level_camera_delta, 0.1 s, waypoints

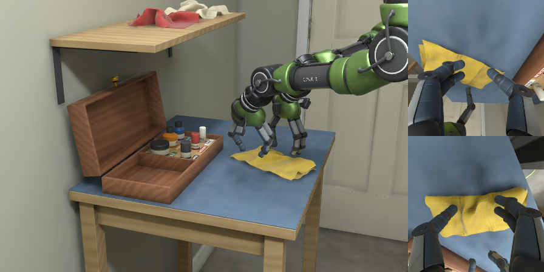R 230 515 1381, 1 100 -2, 60 -2 -80, 67, tips 0 -43 146, 12 41 147, -12 41 147. L 129 491 1299, 15 94 31, -90 0 44, 40, tips 0 29 146, 12 -28 147, -12 -28 146. Base. Camera 559, 0 33 94, 100 0 0

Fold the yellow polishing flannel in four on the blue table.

R500500500500500500533t500484500i500517500m500517500 L500500499500499500500t500500500i500500500m500500500
